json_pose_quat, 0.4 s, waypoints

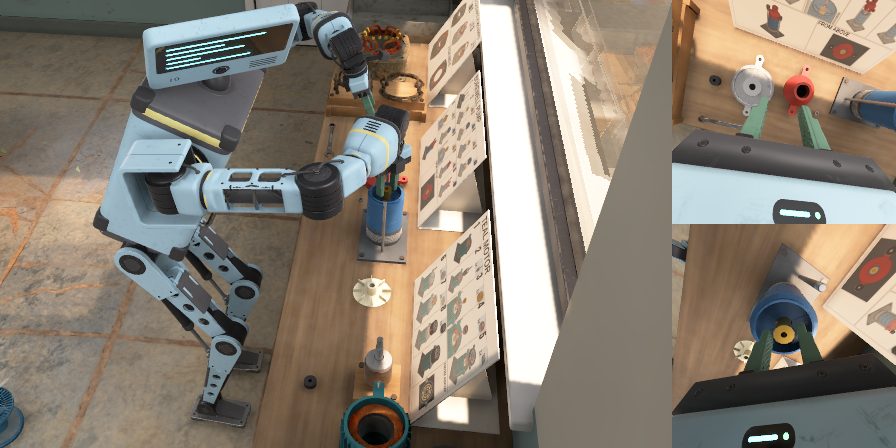R 520 16 177, -1 0 -100, 70 71 0, 34. L 449 297 232, 34 4 -94, 11 -99 0, 43. Base. Camera 581 -1389 1360, -10 72 -68, 99 13 0
{"right": {"position": [0.520, 0.016, 0.177], "rotation": [0.004, -0.379, -0.925, 0.000], "gripper": 0.034}, "left": {"position": [0.449, 0.297, 0.232], "rotation": [0.012, -0.983, -0.054, -0.174], "gripper": 0.043}, "base": [0.000, 0.000, 0.000]}

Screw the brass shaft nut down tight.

{"right": {"position": [0.520, 0.017, 0.176], "rotation": [0.002, 0.076, -0.997, 0.000], "gripper": 0.033}, "left": {"position": [0.449, 0.298, 0.232]}}
